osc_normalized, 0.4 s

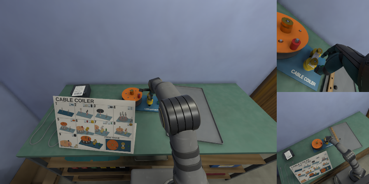R 592 54 115, 1 2 -100, 97 -22 0, 25, tips 12 14 104, 13 65 106, 5 37 62. Base. Camera 23 158 674, 74 -1 -68, -2 -100 0

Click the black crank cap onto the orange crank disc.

[-0.082, -0.548, -0.068, 0.070, -0.011, 0.124, 0.40, 0.000, 0.000, 0.000, 0.000, 0.000, 0.000, 0.000, 0.000, 0.000, 0.000, 0.000, 0.000]
